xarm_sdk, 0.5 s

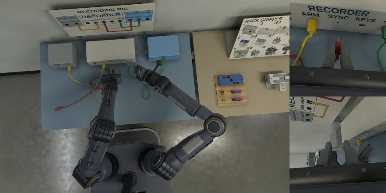R 613 -71 249, 64 68 -36, -3 -44 -90, 25. L 625 50 52, 64 -1 -77, -2 -100 0, 10. Base. Camera 302 -122 1378, 11 -1 -99, -10 -100 0
right.set_servo_cartesian([613.0, -71.5, 249.2, -111.7, -15.3, -37.2])
right.set_gripper_position(191)
left.set_servo_cartesian([625.5, 49.8, 51.7, -179.9, -39.6, -0.9])
left.set_gripper_position(81)
base.move(0.0, 0.0, 0.0)

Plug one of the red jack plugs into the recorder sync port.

right.set_servo_cartesian([613.0, -71.5, 249.3, -111.8, -15.4, -37.2])
left.set_servo_cartesian([639.5, 53.0, 53.8, -179.9, -40.5, -1.9])
left.set_gripper_position(0)
base.move(-0.1, 0.0, 0.0)
